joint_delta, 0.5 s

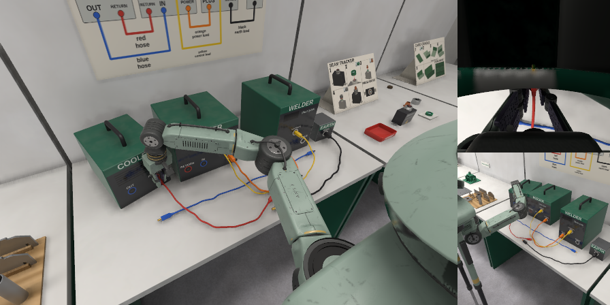R joints 24 101 -84 82 91 -88 44, 826 195 924, 22 6 -97, 27 -96 1, 17. Torso joints 621. Base. Camera 170 253 1552, 68 -37 -63, -48 -88 0

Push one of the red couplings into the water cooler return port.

R486497498472494502486483 B500500500
